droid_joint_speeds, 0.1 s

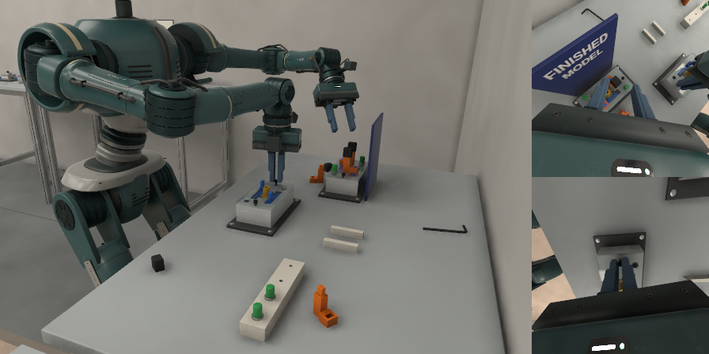R joints 80 2 -89 85 -100 90 -23, 411 78 74, 0 0 -100, 96 28 0, 8. L joints 68 72 -65 109 -87 57 -13, 507 267 173, 45 -46 -76, -72 -70 -1, 40. Torso joints 411. Base. Camera 868 -778 438, -46 81 -35, 87 50 1

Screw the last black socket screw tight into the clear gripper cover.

[-0.22, 0.04, 0.25, 0.06, -0.25, 0.16, 2.09, 1.00, 0.00, 0.00, 0.00, 0.00, 0.00, 0.00, 0.00, 0.64, 0.001, 0.000, 0.000, 0.00]
